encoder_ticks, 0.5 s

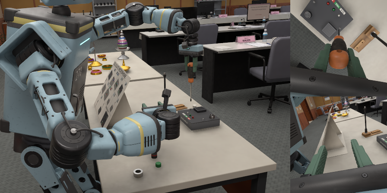R joints 50 51 -52 99 147 -67 -92, 382 -130 220, -24 97 -5, 97 24 0, 50. L joints 125 31 -122 72 -66 76 83, 581 255 262, 2 0 -100, -76 65 -1, 32. Torso joints 493. Base. Camera 387 -1139 608, -3 94 -33, 100 2 -4
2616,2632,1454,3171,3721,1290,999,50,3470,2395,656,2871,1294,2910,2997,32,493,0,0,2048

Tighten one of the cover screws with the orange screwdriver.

2616,2632,1454,3171,3721,1289,999,50,3459,2395,648,2855,1288,2900,3025,1,493,0,0,2048
